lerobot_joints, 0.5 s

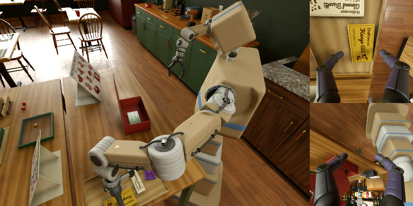R joints 120 62 -119 121 -58 22 -26, 333 -261 175, 0 43 -90, -100 0 0, 66, tips 0 -42 146, 0 41 146. L joints 110 72 -127 75 -76 8 56, 312 602 74, -5 4 -100, -80 60 6, 89, tips 0 53 146, 0 -53 146. Torso joints 501. Base. Camera 89 780 825, 27 -70 -66, -93 -38 2
{"right_j1.pos": 120.1, "right_j2.pos": 61.8, "right_j3.pos": -118.5, "right_j4.pos": 121.4, "right_j5.pos": -57.9, "right_j6.pos": 22.3, "right_j7.pos": -26.2, "right_grip.pos": 53, "right_thumb_x.pos": 0.0, "right_thumb_y.pos": -41.7, "right_thumb_z.pos": 145.9, "right_index_x.pos": 0.0, "right_index_y.pos": 41.3, "right_index_z.pos": 146.3, "left_j1.pos": 109.8, "left_j2.pos": 72.3, "left_j3.pos": -127.2, "left_j4.pos": 75.4, "left_j5.pos": -75.6, "left_j6.pos": 8.2, "left_j7.pos": 55.8, "left_grip.pos": 70, "left_thumb_x.pos": 0.0, "left_thumb_y.pos": 52.6, "left_thumb_z.pos": 146.1, "left_index_x.pos": 0.0, "left_index_y.pos": -52.5, "left_index_z.pos": 146.5, "t1.pos": 500.9, "forward.pos": 0.0, "left.pos": 0.0, "turn_left.pos": 0.0}

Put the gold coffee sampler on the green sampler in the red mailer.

{"right_j1.pos": 120.1, "right_j2.pos": 61.8, "right_j3.pos": -118.5, "right_j4.pos": 121.4, "right_j5.pos": -57.9, "right_j6.pos": 22.3, "right_j7.pos": -26.2, "right_grip.pos": 53, "right_thumb_x.pos": 0.0, "right_thumb_y.pos": -41.4, "right_thumb_z.pos": 145.9, "right_index_x.pos": 0.0, "right_index_y.pos": 41.1, "right_index_z.pos": 146.3, "left_j1.pos": 101.5, "left_j2.pos": 71.8, "left_j3.pos": -127.3, "left_j4.pos": 74.3, "left_j5.pos": -66.8, "left_j6.pos": 8.4, "left_j7.pos": 56.3, "left_grip.pos": 74, "left_thumb_x.pos": 0.0, "left_thumb_y.pos": 54.6, "left_thumb_z.pos": 146.1, "left_index_x.pos": 0.0, "left_index_y.pos": -54.5, "left_index_z.pos": 146.5, "t1.pos": 500.9, "forward.pos": -0.1, "left.pos": 0.1, "turn_left.pos": 0.0}
